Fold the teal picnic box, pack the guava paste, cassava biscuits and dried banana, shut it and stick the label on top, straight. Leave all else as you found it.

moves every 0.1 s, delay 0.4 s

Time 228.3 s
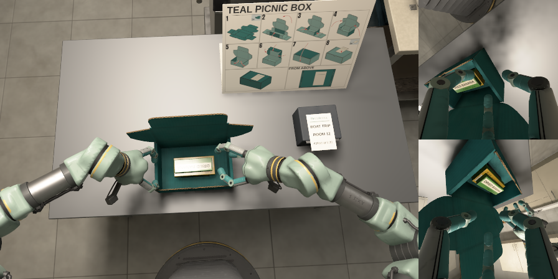C575 R513713293426561528433439458048t500468647i527516646m473516646e614683233 L457730286526596504404526493057t500537646i532482646m468482646e389659239

R515492508489510520500
R514491509489510520500
R512490509488509521500
R511489510488508521500
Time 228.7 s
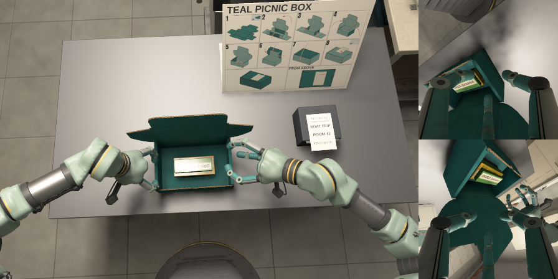C575 R519711295419548533443422475048t500468647i527516646m473516646e618688226 L457730286526596504404526493057t500537646i532482646m468482646e389659239

R509488511488507521500
R508487512488506521500
R507486512487505522500
R506486513487504522500
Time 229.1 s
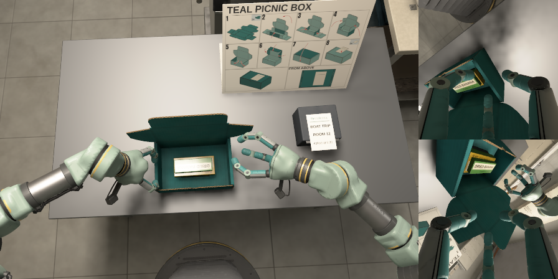C575 R524708298413532537464407493048t500468647i527516646m473516646e619693221 L457730286526597504404526493057t500537646i532482646m468482646e389659239

R506485514487503522500
R505485514487503522500
R505485514487503521500
R505485514487504521500
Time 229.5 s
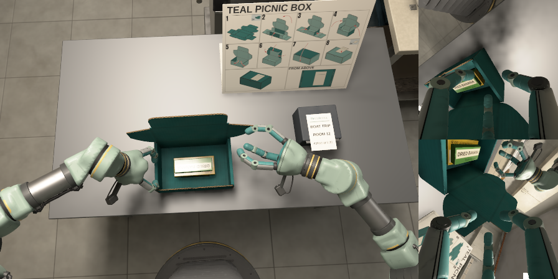C575 R526704302410518539483402506048t500468647i527516646m473516646e616699219 L457730286526597504404526493057t500537646i532482646m468482646e389659239

R505485514487504521500
R505485513487504522500
R505486513488503521500
R503489509492502515500
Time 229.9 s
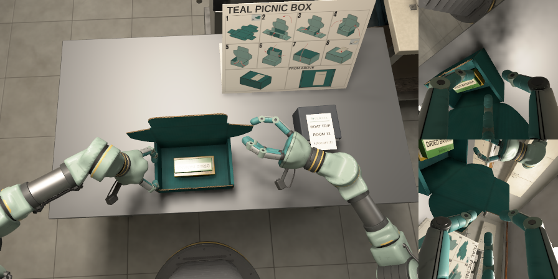C575 R528699307409502540508403521048t500468647i527516646m473516646e611705219 L457730286526597504404526493057t500537646i532482646m468482646e389659239

hold
hold
hold
hold
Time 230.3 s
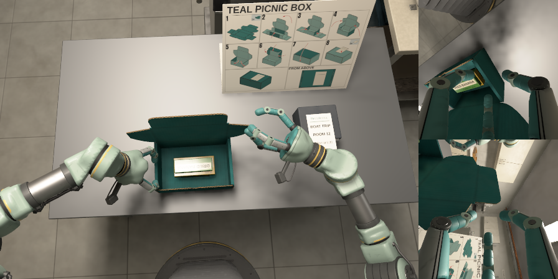C575 R530695312412486545531411534048t500468647i527516646m473516646e606709220 L457730286526597504404526493057t500537646i532482646m468482646e389659239

hold
hold
R499498498
R498498498
hold
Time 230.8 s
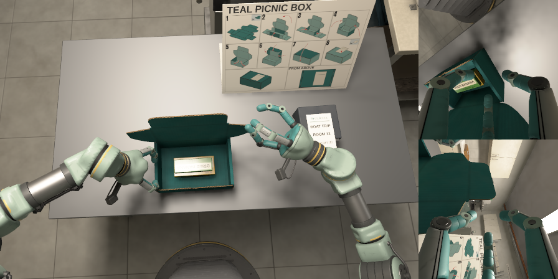C575 R530694313413483546535413535048t500468647i527516646m473516646e605710220 L457730286526597504404526493057t500537646i532482646m468482646e389659239

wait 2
R486500498 L500510500
R473502498 L500520500
R461504497 L500526500
R457505497 L500523500
R458510497501501500500 L499515499
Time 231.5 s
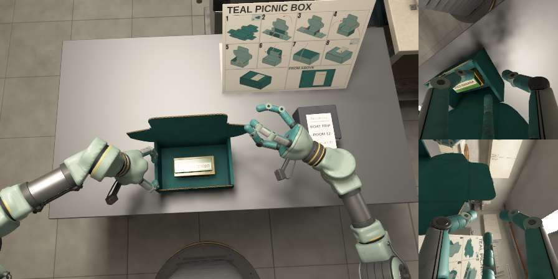C575 R529694313413484546535413535048t500468647i527516646m473516646e605710220 L457730286526597504404526493057t500537646i532482646m468482646e389659239

R461515497503501499500 Li499501501
R469516498508502496500 Li499502502
R478514498513503493500 Lm500501501
R487507497517503491500 Li500503503
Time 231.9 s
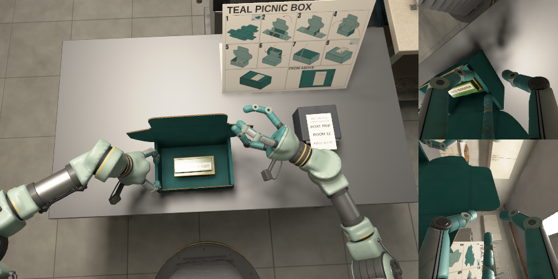C575 R518695312413483546535413535048t500468647i527516646m473516646e599713222 L458736287527596504404527493058t500537646i532481645m469482646e390663239

R493502495519504490500 Li499503503
R496499495521504489500 Li499503503
R496498495522504488500 Li499503503
R496499495522504488500 Lm499501501
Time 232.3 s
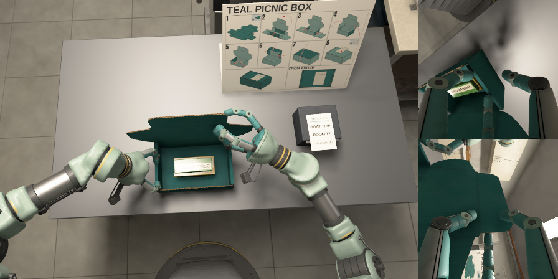C575 R508700312413483546532409526048t500468647i527516646m473516646e593717223 L458736286528596504404528494058t500537646i532480645m469481646e390663239

R497499495521504488500e493506496 Li499504503
R497499495521504489500e493507495
R497499495521504489500
R497500495522504489500 Lm499501501
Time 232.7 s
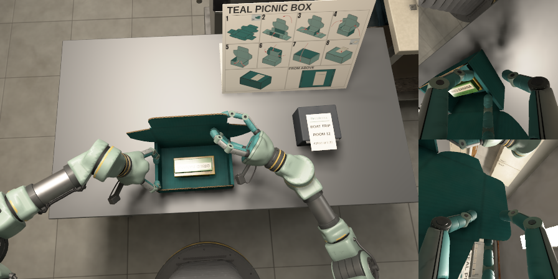C575 R507700310413483546520402503048t500468647i527516646m473516646e592719222 L458736286528596503404528493058t500537646i532481646m468482646e390663239

R497500495522505489500
R496501495523505488500m505501500
R496501495523505488500 Li500504503
R496501496523505488500t500499500m509501499 Lm499500501
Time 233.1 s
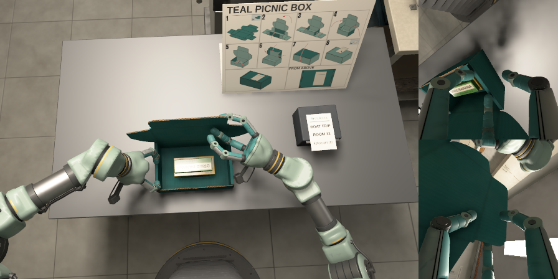C575 R506701308413483546506403476050t500468647i527516646m468515647e590721220 L458736286528596503404528493057t500537646i532481646m468482647e390663239

R497502496524505488500
R497502497524505488500t500495501m512501498
R497503497524505488500t500493502m514502498 L500513499
R496504497524505488500t500491503m515503498 Li500502502m499498500
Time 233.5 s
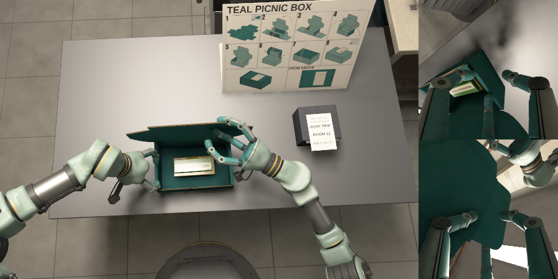C575 R505701306413484546494410457050t500471646i527516646m464513648e589723218 L458736286528596503404528493057t500537646i531482647m469483647e390663239

R496504497524505488500t500490503m516504498
R496505497524505487500t500488503m517505497 Li500501502m499498500
R496505498523505487500t500488503 Li501500502
R496505497523505488500t500490503m514507497 Lm500500499
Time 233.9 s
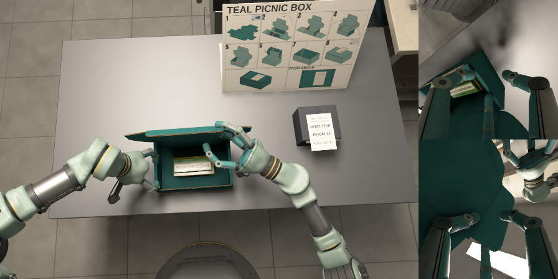C575 R504702305413483546480427435047t500474644i527516646m465512647e587724216 L458735286528596503404528493056t500537646i531484647m468483647e390663239

R496506497523505488500t500491502
R496506497523504488500
R496506498523504488500m510503498
R497507499523504488500t500494502
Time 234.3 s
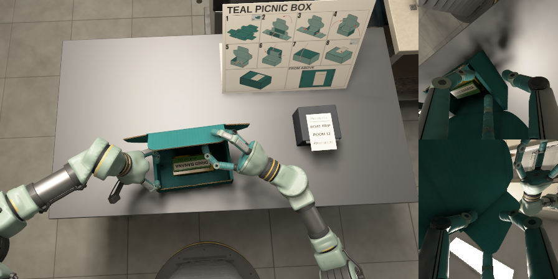C575 R503704304413484546469446422047t500469646i527516646m472515646e585726215 L458736287528596502404528493058t500537646i531482646m468481647e391663239

R497507500523504488500
R497507500523504488500t500496501m507501498 Li502502503
R498507500522504488500t500497501m506501499
R498507501522504488500t500498500m505501499
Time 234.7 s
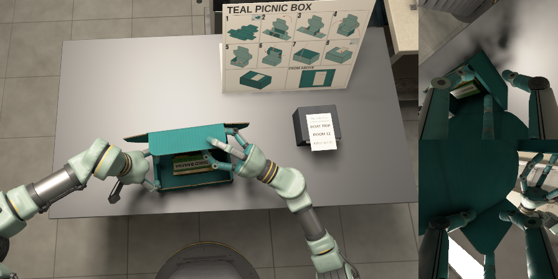C575 R502706303413483546460471413049t500465647i527516646m476519646e583728214 L458736286528596502404528493057t500537646i531481646m468482646e391663239

R498507501522504488500t500499500m504501499
R498507501522504489500t500499500m503501499
R498507501521504489500t500499500m502500500
R498506501516503492500t500501500m502500500
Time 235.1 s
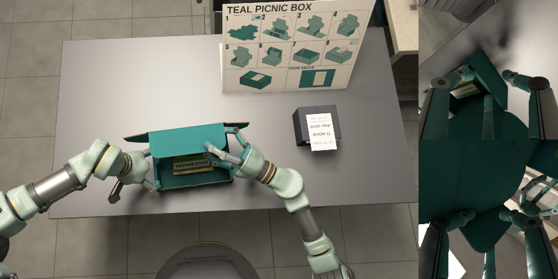C575 R502708303413483546454499411049t500464648i527516646m477518646e581729213 L458736286528596502404528493057t500537646i531481646m468482646e390663239

R499504501m501500500 Li503502503
hold
Rt500502499m502501500
Rm502501500
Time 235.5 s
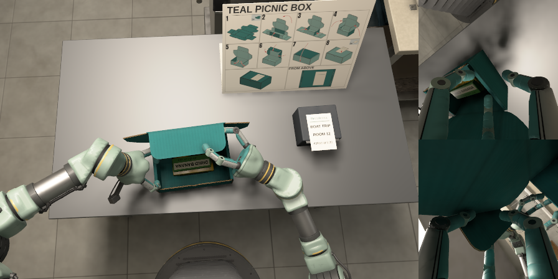C575 R501710304413483546451528417049t500465647i527516646m475517646e579730212 L458736286528596502404528493057t500537646i531481646m468482646e390663239

hold
Rm502501500
hold
hold
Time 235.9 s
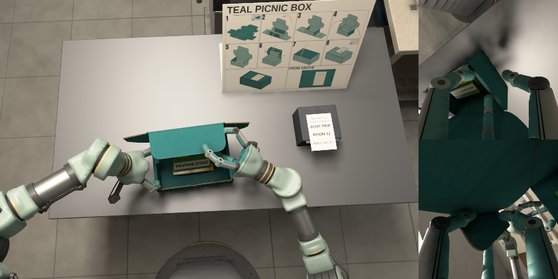C575 R501710304413483546451532419048t500467647i527516646m473516647e578730212 L458736287528596502404528493058t500537646i531481646m468482646e390663239

R499498499493499503500
R500496499486498507500m502502499 Li504503503
R500494499481497510500e502498501 Li504503504
R501493500479496511500e502498502
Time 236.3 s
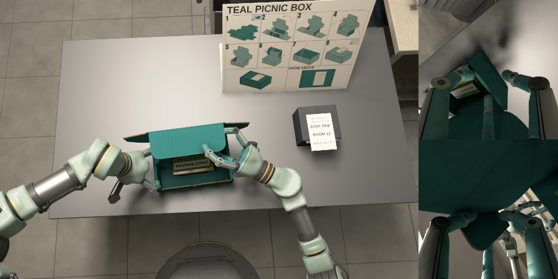C575 R501711304413483546451531419048t500468646i527516646m472516647e578730212 L458736287528596502404528493058t500537646i531481646m468482646e390663239

R501493500479496511500
R502493500479496511500m504500500
R502493500479496511500
R502493500478496511500m504498499
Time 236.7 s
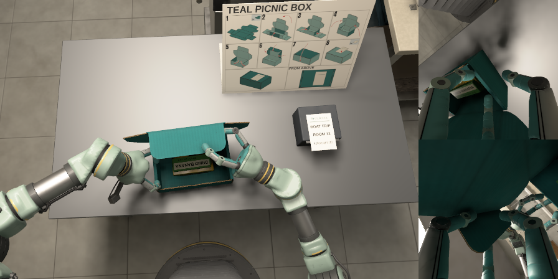C575 R501709303413483546452513413049t500468646i527516646m471517646e579730212 L458736287528596502404528493058t500537646i532482647m468482646e390663239

R502493500478496511500m504497499
R502493501478496511500m503496499 L498510497
R503493501479495511500 L489496497i504503502
R503492502479495512500m502497499 L477482496e485482491
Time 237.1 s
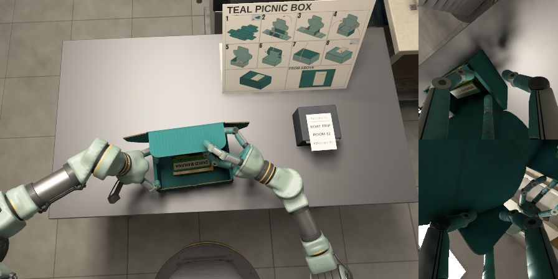C575 R502707303413483546457482412049t500468646i527516646m472519647e581729213 L458736287528596502404528493058t500537646i532481647m468482646e390663239

R504492501479496512500 L459477495
R509491499479496511500m502498499 L445475495i500501499
R525490495480496511500 L442480499505499497500i497498498
R544490495480496510500m501499500 L448483508508498493500i497498498
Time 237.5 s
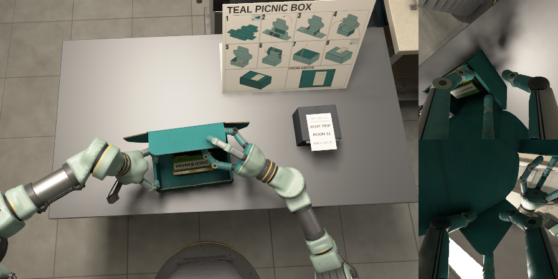C575 R503705304413483546463460416048t500468646i527516646m473516647e584727214 L455735286527596502404527493059t500537646i534482649m468482646e389662238

R559494498483497509500m500499500 L462484519513497488500
R566497504486497508500 L475486527515496485500i499499499
R568501510489498505500m499501500e524485496 L483487531517495483500
R566504515490499502500m498502500 L485487533518495483500
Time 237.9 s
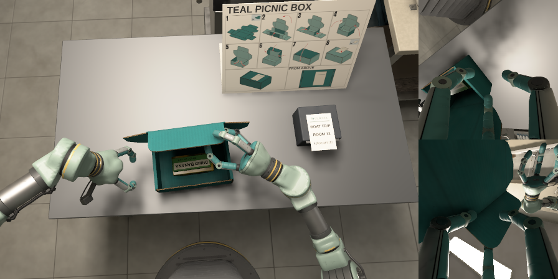C575 R509703304413483546473437427047t500468646i527516646m474515646e590725214 L438728287529595507405530493058t500537646i533483647m468482646e377657229

R552507517489500496500 L485487533519495482500
R537509519487501490500t500499500i501501500m498501500 L485487532519495482500
R524510519485502485500 L486487532519495482500
R517510519484503482500t500498500i502501500m498501500 L488487533518495483500
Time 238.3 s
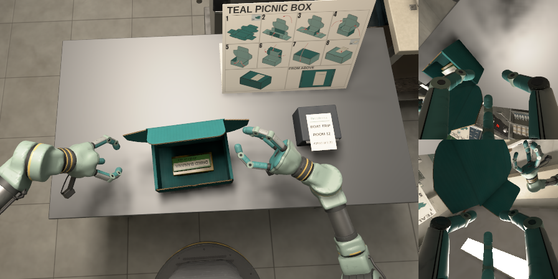C575 R530703306413485546479426437047t500468646i527516646m473515646e600720211 L431724297544586524412547496058t500537646i532482646m468482646e372661221

R514511519484503481500t500499500 L500489537515495485500
R513511519484503481500t500499500i502501500 L513492539512496488500
R513511519484503482500 L517494530
R513511520484503481500t500499500m499501500
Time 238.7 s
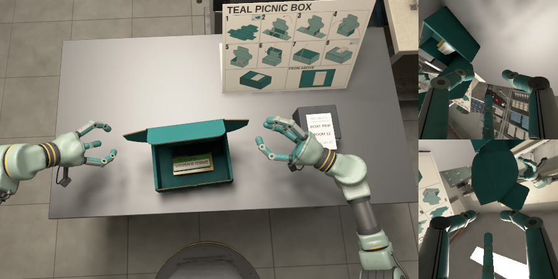C575 R540707313413503548469420449050t500466646i528517646m471516646e608710216 L427719308558569543423564503058t500537646i532482646m468482646e370668217

R513511520484503481500t500499500 L505498505502499499500
R510510519484503481500
R499509518485503483500
R489507517487503485500
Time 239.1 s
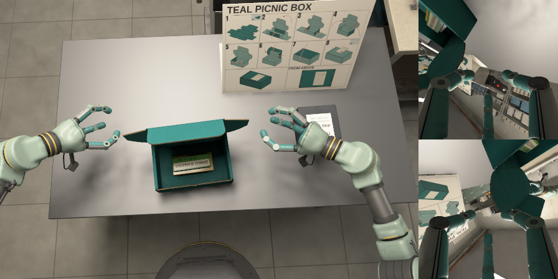C575 R544713320418533547449421466054t500465647i530518647m470517646e614698223 L431717319563558551430571507058t500537646i532482646m468482646e374674221

R486505512
R491502507496501494500
hold
hold
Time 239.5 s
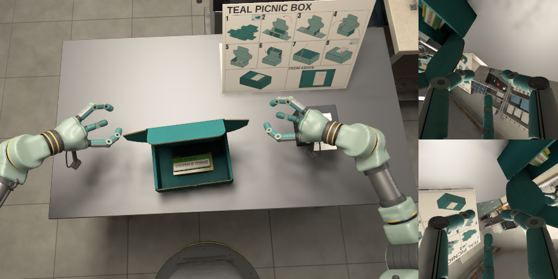C575 R545716326427552543435427479055t500465647i530518647m470518646e612688233 L431717319563557552430571507058t500537646i532482646m468482646e374674221

hold
hold
R500498498
hold
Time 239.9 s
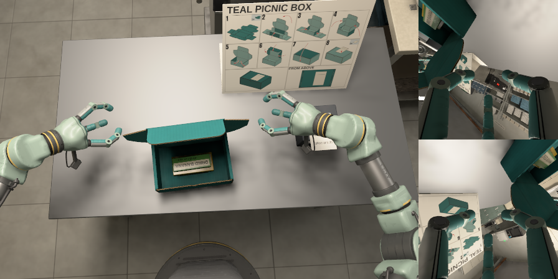C575 R543717328430558542431429483055t500465647i530518647m470518646e609686236 L431717319563557552430571507058t500537646i532482646m468482646e374674221

L501498500
hold
hold
hold
R491498505500497500500 L505499493500496500500
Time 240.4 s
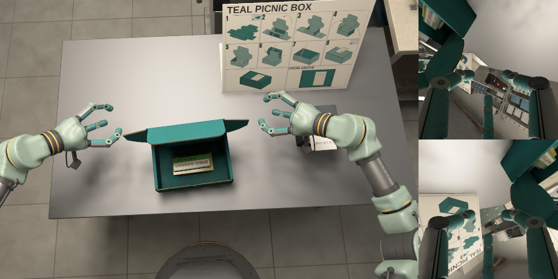C575 R543717328430558542431429482055t500465647i530518647m470518646e609686236 L431717319563557552430571507058t500537646i532482646m468482646e374674221

R481498510500495500500 L508499487500493500500
R474498510500494500500 L511499483
R474499504500495500500 L511498483
R481499494 L511499482
R488500485 L510499481
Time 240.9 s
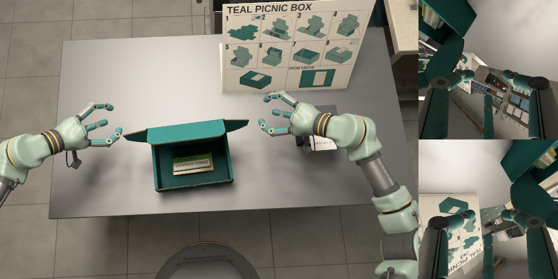C575 R542717328429558541432429481055t500465647i530518647m470518646e607686239 L432717319562558553430571506058t500537646i532482646m468482646e373674220

R494500478 L510499480
R494500475i502502501 L512499481i502498501
R492500475i504504501 L514500482i504496502
R489500476i506505502 L516500484i505494502
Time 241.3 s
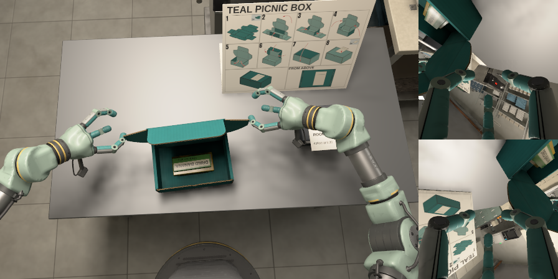C575 R534717330427558537433429478054t500465647i530517646m470518646e604686241 L435717314560557556429571503057t500537646i530483646m468482646e371672216

R487501477i507508502 L518500485i507492502
R485501479499500501500i509509503 L519501487501501500500t500501500i510490503
R486502484496499502500i508509502 L517499493503506501500i509490502
R488501489493497503500 L516497497505512503500t500503500i509491501m498499500
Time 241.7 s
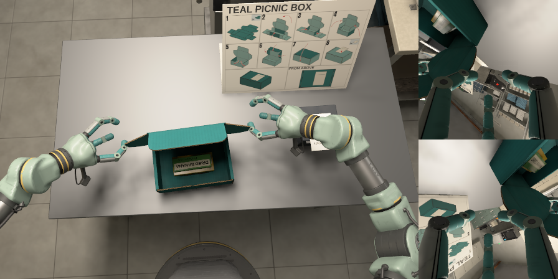C575 R533717323427558537433429478050t500465647i526512645m470518646e608687237 L437717308560557556429571503053t500537646i527488645m468482646e369671213

R490500493490495503500 L515495501507518504500
R491499495489494503500 L515493502508520505500t500503500i506495500m497498500
R491499495488494504500i500502500 L514492503509521504500
R491500495488494504500 L514492503509521504500t500503500i504496500m497498500
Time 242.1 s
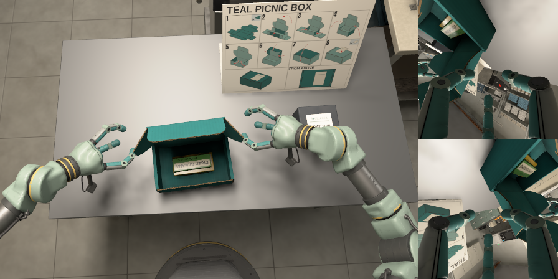C575 R529718317426558535434428479056t500465647i533519647m470518646e609688236 L443717304562557554429570507061t500537646i534480647m468481646e369672214

R490500495488494504500i499501500 L515492503509522504500
R490500496488494504500i498501500 L515492503509522505500t500504500i503496500m496498500
R491500496488494504500 L515492503509522505500i502497500
R491500496489494503500 L515492503509521504500t500504500i502497500m497498500
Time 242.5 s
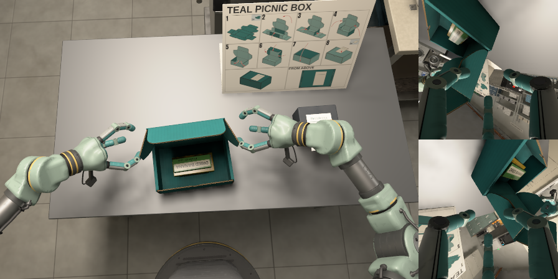C575 R526719315422558523438423484058t500465647i534520647m470518646e605687239 L447716305570556545430565528069t500541646i540477647m465480646e372674218

R490499496492492502500i500502500 L515492502510521504500
R489497496497489500500 L516491500510520504500t500503500i501497500m497498500
R488496497501487499500 L516491499511520504500
R488496497503487499500i500502501 L516491499511519503500t500503500i500497499m497498500
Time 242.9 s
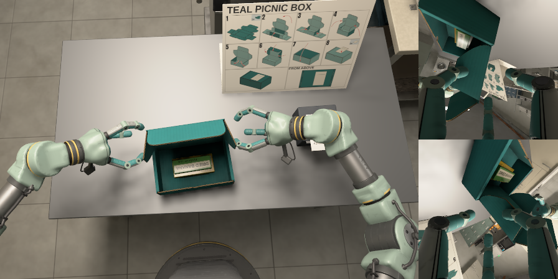C575 R523719314418557510442419490055t500465647i531518647m470518646e600686244 L452714306576556532436558550076t500544646i543476647m462478646e377674224

R488495497503487499500 L516492499511519503500
R488495497503487499500 L517492499510519503500t500503500i499498500m497497501
R488495497503486499500 L517492498510519504500m497497500
R489496497504486499500 L517493497511518504500i497499500m498497500
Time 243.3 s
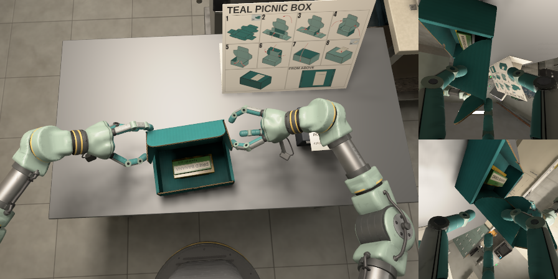C575 R519719313418557498444418486055t500465647i531518646m470518646e594684249 L457712307580557521447549570083t500548646i546474647m459477646e382673230

R491498494509486499500i502503500 L514495493514517504500i496500500m499498500
R494500490513487499500 L512498488516515505500i495501500
R496502486517489499500 L510500483518514505500i494502500
R498503484519491500500 L509501480520513505500
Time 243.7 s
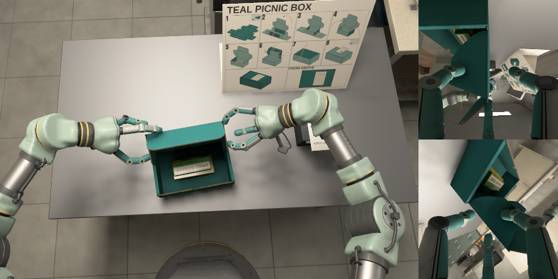C575 R516718312420558487446420475054t500465647i530517647m470518646e587680253 L462710306581558510463538585089t500551646i548472646m455475647e388671235

R500505484521494501500 L508504478522510505500i493504500m502499500
R501507484522497502500 L507507477523506505500
R502508484522499503500i500502501 L506510476523503505500i494505500m503499500
R502509484522500503500 L505512476524501504500i495506501m504498501
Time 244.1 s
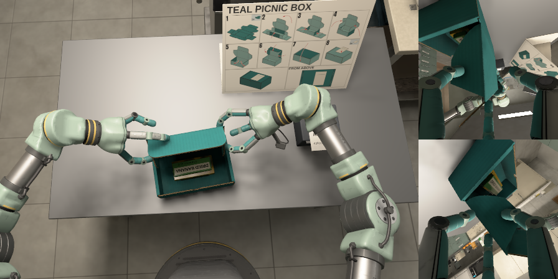C575 R514719310422561484450425457055t500465647i532518647m470518646e589680253 L465709303579560506477521595090t500551646i547471646m453474646e387671235

R502510484522500504500 L504514477524501504500
R502511485522500504500i499500500 L504516478525500503500m506499501
R502512486522500504500 L504518479525500504500i497505500e485511477
R501512487523500503500 L504520480525500503500i498505500m508500500
